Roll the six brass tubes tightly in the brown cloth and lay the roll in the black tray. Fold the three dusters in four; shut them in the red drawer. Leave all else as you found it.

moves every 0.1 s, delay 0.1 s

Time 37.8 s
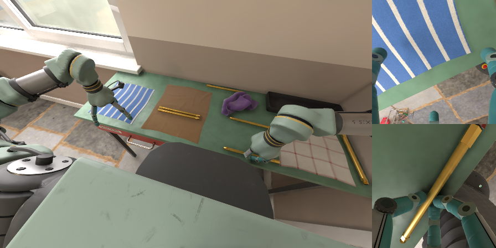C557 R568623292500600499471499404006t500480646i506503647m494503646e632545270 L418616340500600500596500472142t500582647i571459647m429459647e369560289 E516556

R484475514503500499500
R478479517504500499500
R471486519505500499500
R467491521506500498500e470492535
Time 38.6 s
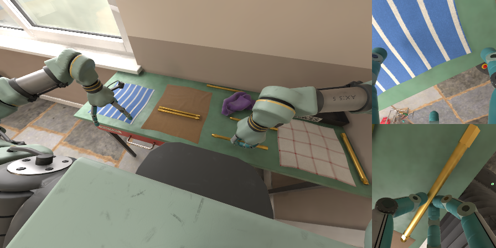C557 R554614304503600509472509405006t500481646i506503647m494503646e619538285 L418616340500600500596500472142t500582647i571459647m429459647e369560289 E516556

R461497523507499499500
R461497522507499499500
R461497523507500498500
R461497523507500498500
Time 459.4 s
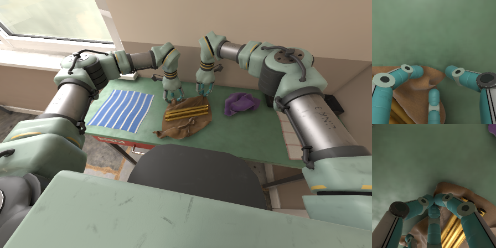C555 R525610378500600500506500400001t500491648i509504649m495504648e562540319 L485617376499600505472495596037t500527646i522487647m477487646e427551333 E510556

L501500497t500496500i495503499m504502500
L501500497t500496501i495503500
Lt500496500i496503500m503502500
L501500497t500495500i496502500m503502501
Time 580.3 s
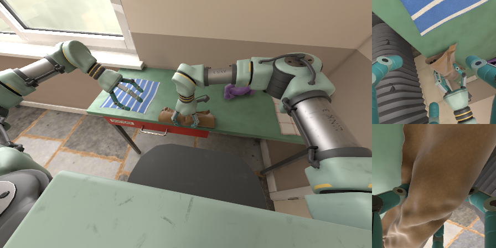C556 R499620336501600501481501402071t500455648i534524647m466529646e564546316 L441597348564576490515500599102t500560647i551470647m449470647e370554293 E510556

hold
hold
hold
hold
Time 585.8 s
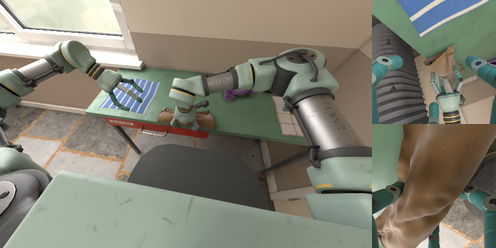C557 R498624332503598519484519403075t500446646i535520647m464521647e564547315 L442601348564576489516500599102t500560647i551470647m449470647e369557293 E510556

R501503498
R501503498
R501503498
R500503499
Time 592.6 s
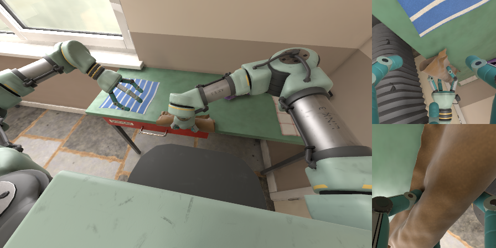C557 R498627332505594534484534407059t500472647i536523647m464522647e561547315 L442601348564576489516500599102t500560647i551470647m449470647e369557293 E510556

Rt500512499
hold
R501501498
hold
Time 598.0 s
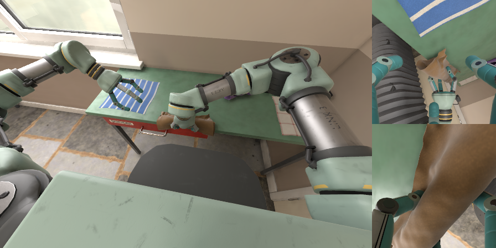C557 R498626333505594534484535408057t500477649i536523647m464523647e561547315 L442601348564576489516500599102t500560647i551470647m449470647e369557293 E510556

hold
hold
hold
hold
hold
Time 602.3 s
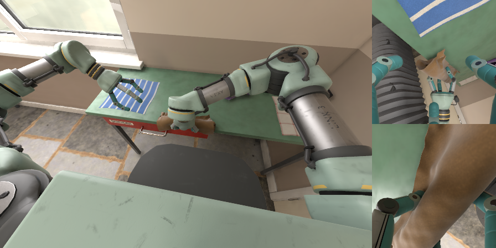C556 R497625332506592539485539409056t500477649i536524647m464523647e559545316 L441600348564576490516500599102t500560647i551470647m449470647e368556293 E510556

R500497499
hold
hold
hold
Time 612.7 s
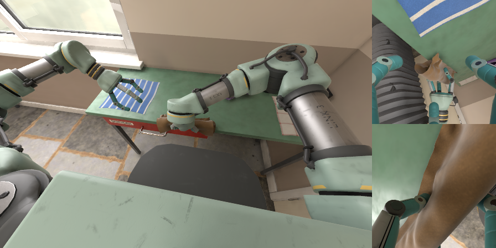C557 R498626332507591542485542411050t500486648i536523647m464523647e559545315 L442601348564576489516500599102t500560647i551470647m449470647e369557293 E510556

hold
R501497499501500500500
hold
hold
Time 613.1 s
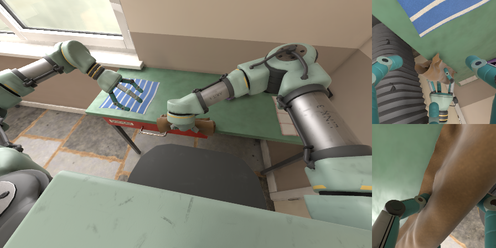C556 R497625332507590543486543411050t500486648i536523647m464523647e557544316 L441600348564576490516500599102t500560647i551470647m449470647e368556293 E510556

hold
hold
Rt500511496
hold
hold
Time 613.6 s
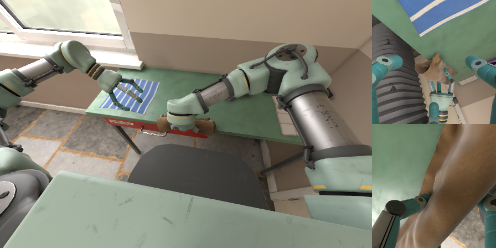C557 R499625332507590543485544411049t500488648i536523647m464524647e558545315 L442601348564576489516500599102t500560647i551470647m449470647e369557293 E510556

Rt500509496
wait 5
Rt500514492
hold
hold
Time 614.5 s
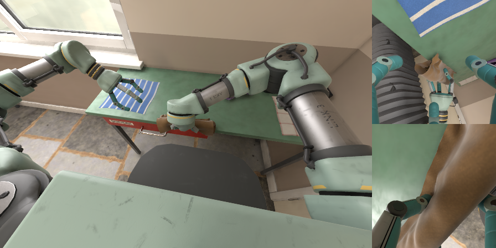C557 R499625332507590543485544411048t500490647i536524647m464524647e558545315 L442601348564576489516500599102t500560647i551470647m449470647e369557293 E510556

Rt500511494
hold
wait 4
R500497499498500501500
R500497499496500501500
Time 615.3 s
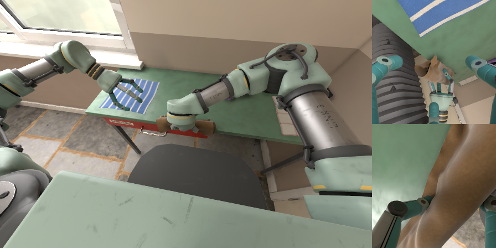C557 R499625332507590543485544411047t500492646i536525647m464525647e558545315 L442601348564576489516500599102t500560647i551470647m449470647e369557293 E510556

R501496499493500501500
R501496500491500502500
R501495500489500502500
R501495501489500502500t500515491
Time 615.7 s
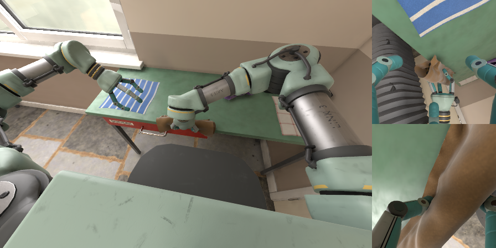C557 R498625332506593537485537408047t500493646i535525647m464525647e560545315 L442601348564576489516500599102t500560647i551470647m449470647e369557293 E510556

R501495501488500502500t500522486
R501495500488500502500t500525483
R501495500488501502500t500525482
R501495500488500502500t500524481
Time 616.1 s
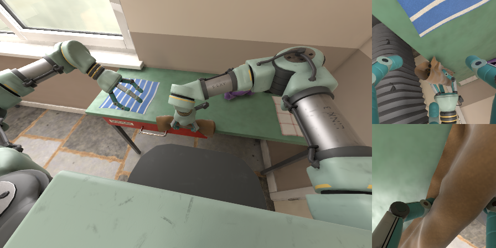C557 R499624332504597524484525404047t500498643i536529647m464529647e563546315 L442601348564576489516500599102t500560647i551470647m449470647e369557293 E510556

R501495501488500502500t500524481
R501495501488500503500i500483499
R501495503489500502500i496480499
R501495505490500502500t500522483i491478497m501486499
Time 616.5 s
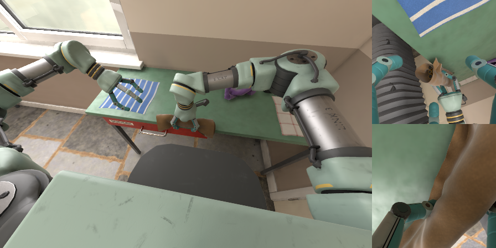C557 R499624332502599512484512402048t500501641i536531646m464531647e565548314 L442601348564576489516500599102t500560647i551470647m449470647e369557293 E510556

R502494509492500502500t500521484i495480498m504481498
R503494511493500502500t500521485i499486500
R504494514495500501500i501489501m501486500
R504494515496500501500i501490500m500489500
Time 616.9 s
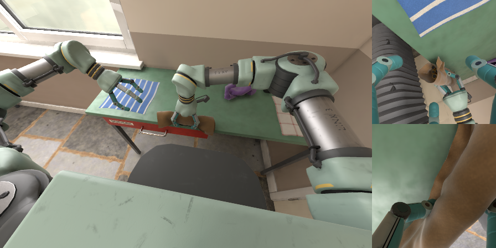C557 R499623335500600502484502401046t500500643i535530646m464529646e565549314 L442601348564576489516500599102t500560647i551470647m449470647e369557293 E510556

R503494516t500522483m500491500
R503494516
R503494516t500521482
R503495516
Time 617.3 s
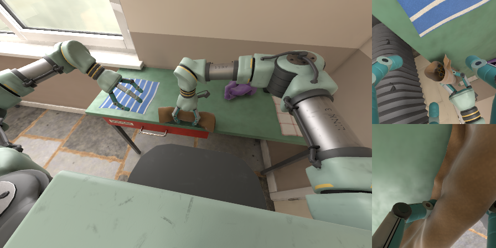C557 R500622340499600500484500401048t500501642i535532646m464531646e565548314 L442601348563576489516500599102t500560647i551470647m449470647e369557293 E510556

R503496514
R503496511t500520483
Rt500519484
hold
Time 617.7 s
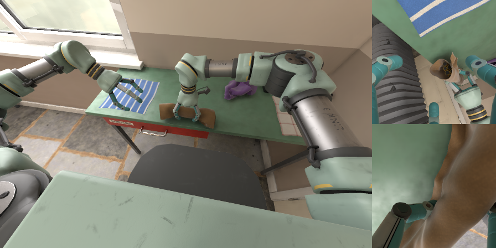C557 R501622345499600500484500401049t500501641i535532646m464531646e563548315 L442601348564576489516500599102t500560647i551470647m449470647e369557293 E510556

Rt500518485
hold
Rt500517486
hold
Rt500517487
R501496499
R501493500t500517488
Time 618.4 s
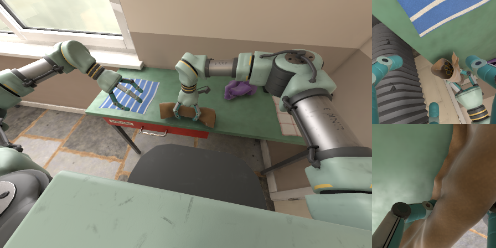C557 R501621345499600500484500401048t500501641i535532646m464531646e563548315 L442601348564576489516500599102t500560647i551470647m449470647e369557293 E510556

R501489502
R501484503t500516489
R501482504
R501480505
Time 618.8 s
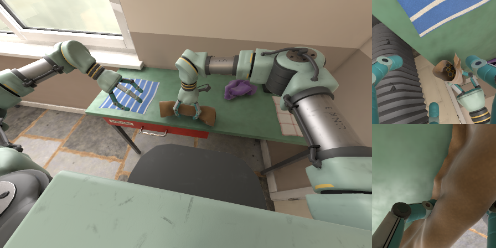C557 R501619346499600500484500401047t500500642i535532646m464531646e563547314 L442601348564576489516500599102t500560647i551470647m449470647e369557293 E510556

R502480506
R502480507t500517488
R502481507
R502481508t500517487
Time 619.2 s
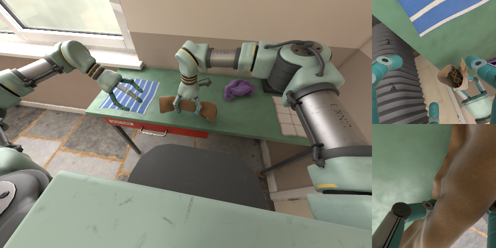C557 R501614348499600500484500401047t500500642i535532646m464531646e563543314 L442601348564576489516500599102t500560647i551470647m449470647e369557293 E510556

R503481509
R503481509
R503483508
R502485506
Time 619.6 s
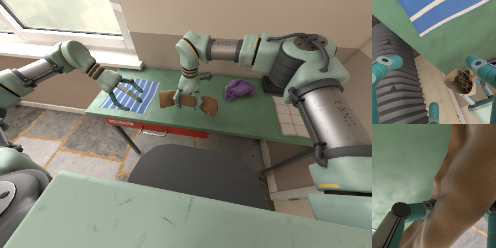C557 R502609352499600500484500401047t500500642i535532646m464531646e562540314 L442601348564576489516500599102t500560647i551470647m449470647e369557293 E510556

R502488504
hold
hold
Rt500517486
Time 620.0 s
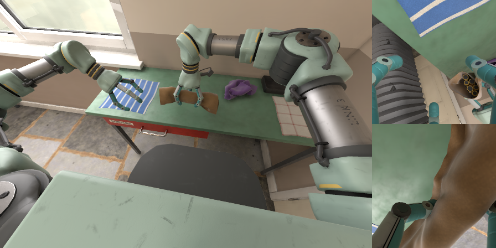C557 R502606353499600500484500401047t500500642i535532646m464531646e561538314 L442601348564576489516500599102t500560647i551470647m449470647e369557293 E510556

hold
hold
hold
Rt500517487
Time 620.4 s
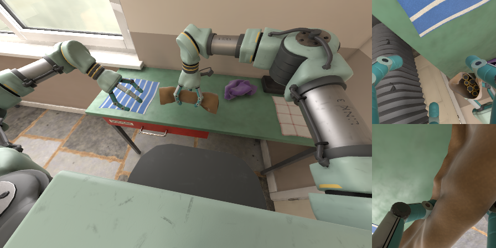C557 R502606353499600500484500401047t500501641i535532646m464531646e561538314 L442601348564576489516500599102t500560647i551470647m449470647e369557293 E510556

Rt500518488 Lt500485500i482510500m518511500
Li487508502m513508502
Lt500488500i489507503m512507503
Rt500518488 Li490506502m510506502
Li489507501m512507501
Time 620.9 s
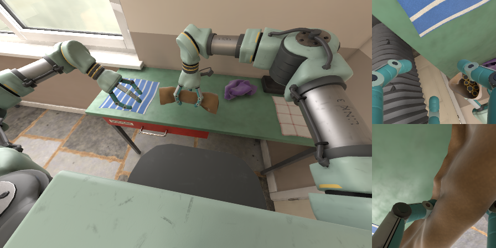C557 R502606353499600500484500401047t500501642i535532646m464531646e561538314 L442601348564576489516500599074t500546647i539478648m461478649e369557293 E510556

Rt500518487 Li487507500m514508500
Rt500517486 Li487507499m514508499
Rt500517485 Li487507499m514508498
Li487508498m513507497
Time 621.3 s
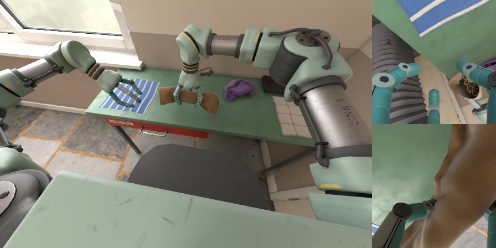C557 R502606353499600500484500401048t500501643i535532646m464531646e561538314 L442601348564576489516500599053t500545647i526485649m475486650e369557293 E510556

Rt500517485 Li490506498
Li493504498m505503498
Rt500517486
Rt500517488
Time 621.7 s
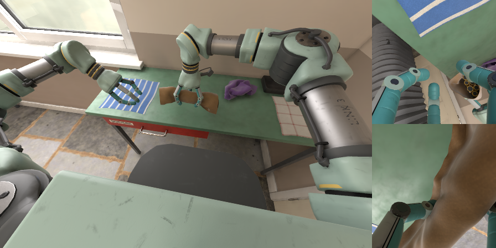C557 R502606353499600500484500401047t500501641i535532646m464531646e561538314 L442601348564576489516500599034t500545647i513492647m487492647e369557293 E510556

hold
Rt500518489
Rt500518489
Rt500518489 L501498498
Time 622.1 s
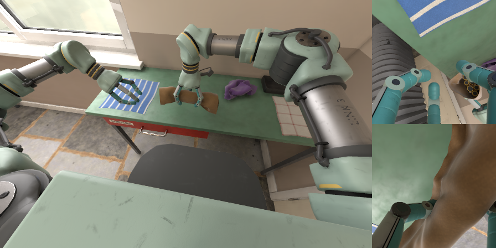C557 R502606353499600500484500401047t500500642i535532646m464530646e561538314 L442601348564576489516500599033t500545647i512493647m488493647e369557293 E510556

hold
hold
Rt500518486
Rt500517485
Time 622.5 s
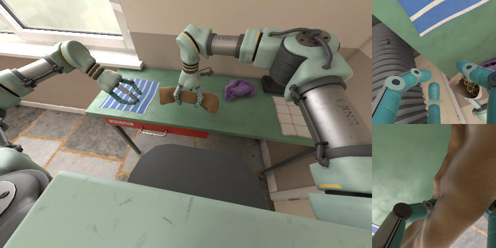C557 R502606353499600500484500401048t500500643i536532646m464531646e561538314 L442601348564576489516500599033t500545647i512493647m488493647e369557293 E510556

Rt500517484
Rt500516483
hold
Rt500517485
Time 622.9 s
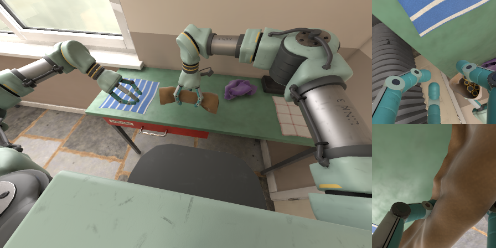C557 R502606353499600500484500401047t500501641i535532646m464530646e561538314 L442601348564576489516500599033t500545647i512493647m488493647e369557293 E510556

Rt500517488
Rt500517491
hold
L502498500500500499500
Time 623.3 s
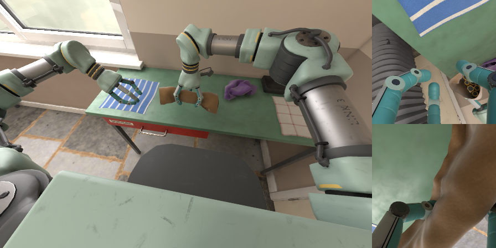C557 R502606353499600500484500401047t500500641i535531646m464530646e561538314 L442601348564576489516500599033t500545647i512493647m488493647e369557293 E510556

R500496499 L503497503501501497500
R500494499 L505497507502503495500
R500492499 L507496511503505492500
R501491498 L509496514503506489500
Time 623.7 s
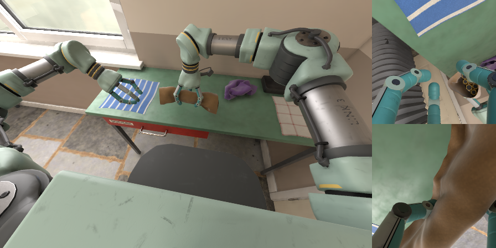C557 R502605353499600500484500401048t500500642i536532646m464530646e561538314 L442601349565575489517499598033t500545647i512493647m488493647e369558293 E510556

R501490498 L510496517504507488500
R501490498 L510495518504507487500
R501490498 L510495518504507487500
R501490498 L510495517504506487500
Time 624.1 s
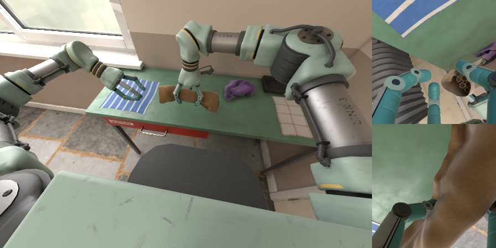C557 R502603353499600500484500401048t500500642i536532646m464530646e561536314 L445600354573567487524493597032t500545647i512493647m488493647e372560297 E510556

R501490498 L511496517504506487500
R501490499 L511495518504506487500
R501490499 L511496518504507487500
R501490499 L511496518504507488500
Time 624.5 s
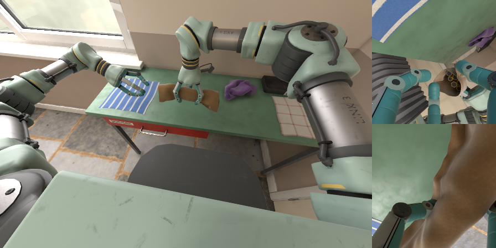C557 R502601353499600500484500401048t500500642i536532646m464530646e561535313 L449598359581557484529486595032t500545647i512493647m488493647e377563302 E510556

R501490498 L510496518504507488500
R500490498 L510495518504507488500
R500490498 L510495518504506487500
R501491498 L510495516504506488500
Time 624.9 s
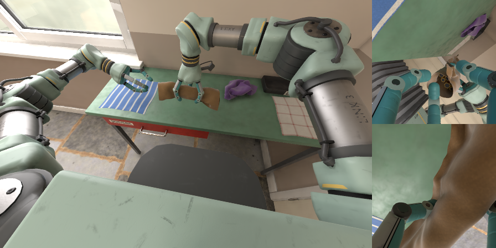C557 R502599353499600500484500401048t500500642i536532646m464530646e561533313 L452597365586546479534478591032t500545647i512493647m488493647e384566309 E510556

R501492498 L509496513504505490500
R501493498 L507496509503504493500
L505497504
hold
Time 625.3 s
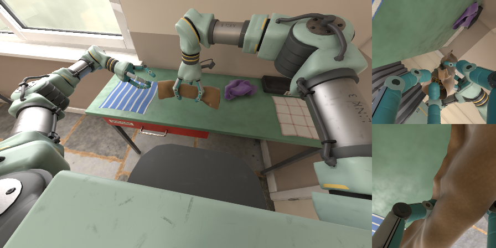C557 R502597353499600500484500401048t500500642i536532646m464530646e561532313 L454596370590537475537470588032t500545647i512493647m488493647e392568315 E510556

L502498498500500499500
L501499498
hold
hold
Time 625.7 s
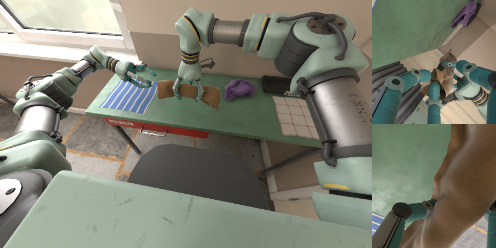C557 R502597353499600500484500401048t500500642i536532646m464530646e560532313 L455596371590535475537469588032t500545647i512493647m488493647e393569316 E510556

L502499498503501499500
L502499498506502497500
L504500497510504495500
L504500497514506493500
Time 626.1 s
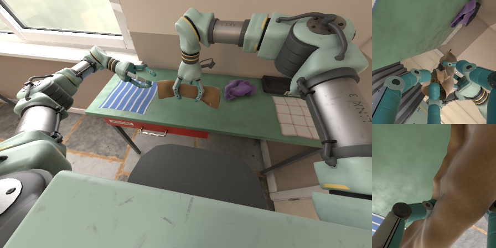C557 R502597353499600500484500401048t500500642i536532646m464530646e560532313 L455596371590534475537467587032t500545647i512493647m488493647e393569316 E510556

L505500497516507491500
L505500497518508490500
L506501497518508490500
L506501497518507490500
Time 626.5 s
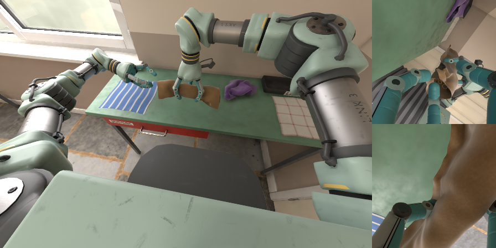C557 R502597353499600500484500401048t500500642i536532646m464530646e560532313 L456597371591530474539451578032t500545647i512493647m488493647e394571316 E510556

L506501497517507490500
L506501497517507490500
L506501497517508491500
L505501497518508491500
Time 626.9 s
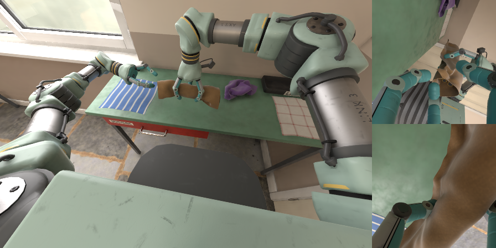C557 R502597353499600500484500401048t500500642i536532646m464530646e560532313 L457597371592526471538433563032t500545647i512493647m488493647e397573317 E510556

L505501497518507491500
L506501496518507490500
L506501496517507490500
L506501496517508490500
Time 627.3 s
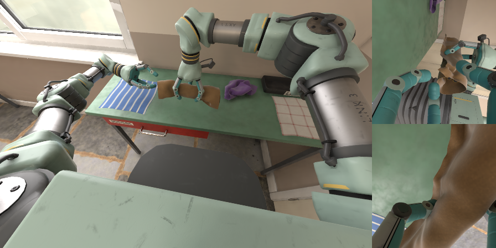C557 R502597353499600500484500401048t500500642i536532646m464530646e560532313 L459598370592522469535418546032t500545647i512493647m488493647e400574318 E510556

L506500497517508490500
L506500497518508490500
L506500497518507491500
L506501496517507491500
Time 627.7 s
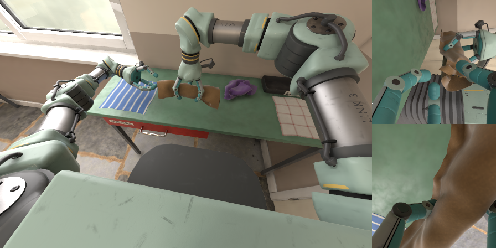C557 R502597353499600500484500401048t500500642i536532646m464530646e560532313 L460599370592518464528408527032t500545647i512493647m488493647e405575321 E510556

L508500495515506492500
L510500494513506493500
L512499493510504495500
L514499491506503497500
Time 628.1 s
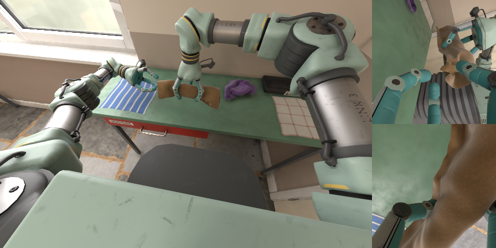C557 R502597353499600500484500401048t500500642i536532646m464530646e560532313 L462600370591516461521403509032t500545647i512493647m488493647e409575323 E510556

L516499490
L517499489
L518499489
L518498490
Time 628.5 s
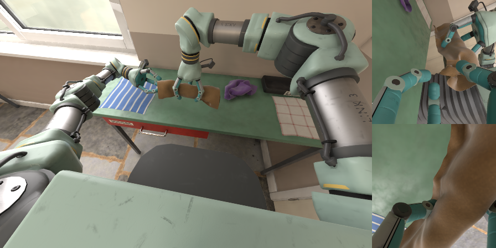C557 R502597353499600500484500401048t500500642i536532646m464530646e560532313 L466600368590515459518402503032t500545647i512493647m488493647e408577322 E510556

L518498490
L517497491
L517496491
L515494492
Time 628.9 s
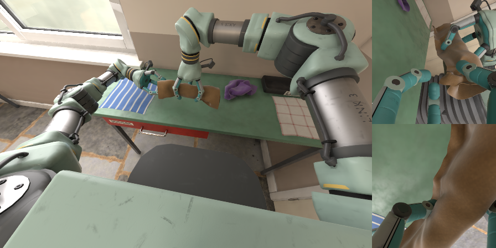C557 R502597353499600500484500401048t500500642i536532646m464530646e560532313 L471600365590515459518402503032t500545647i512493647m488493647e406579320 E510556

L513491493
L510487494
L507484495
L505482496
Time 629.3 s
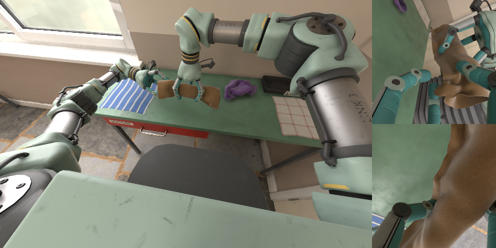C557 R502597353499600500484500401048t500500642i536532646m464530646e560532313 L476598363590515459518402503032t500545647i512493647m488493647e405580319 E510556

L503484497
L502486498
hold
L501494498
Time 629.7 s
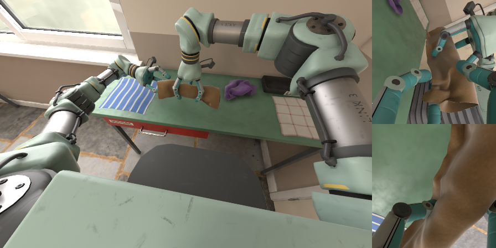C557 R502597353499600500484500401048t500500642i536532646m464530646e560532313 L477594363590515459518402503032t500545647i512493647m488493647e403579319 E510556

hold
hold
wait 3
L500498497
L499497497
